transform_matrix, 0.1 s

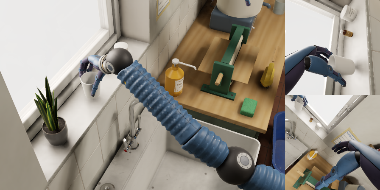R 728 -312 1472, 0 0 -100, 100 0 0, 116, tips 15 -27 139, 23 111 142, 6 111 142, -11 112 137. L 1106 175 1295, 42 24 -88, -72 67 -16, 76, tips 14 8 143, 23 -83 143, 6 -84 143, -10 -77 138. Camera 537 906 2151, 30 -63 -72, -91 -42 -1
right matrix: -0.001 1.000 -0.002 0.728 1.000 0.001 0.001 -0.312 0.001 -0.002 -1.000 1.472; gripper: 0.116; thumb: 0.015 -0.027 0.139; index: 0.023 0.111 0.142; middle: 0.006 0.111 0.142; ring: -0.011 0.112 0.137
left matrix: -0.554 -0.721 0.416 1.106 -0.700 0.674 0.235 0.175 -0.450 -0.161 -0.879 1.295; gripper: 0.076; thumb: 0.014 0.008 0.143; index: 0.023 -0.083 0.143; middle: 0.006 -0.084 0.143; ring: -0.010 -0.077 0.138

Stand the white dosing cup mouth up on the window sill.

right matrix: -0.001 1.000 -0.001 0.728 1.000 0.001 0.000 -0.312 0.000 -0.001 -1.000 1.472
left matrix: -0.552 -0.722 0.418 1.112 -0.700 0.673 0.237 0.178 -0.453 -0.161 -0.877 1.282; gripper: 0.062; thumb: 0.014 -0.001 0.145; index: 0.022 -0.075 0.142; middle: 0.007 -0.079 0.142; ring: -0.010 -0.076 0.137
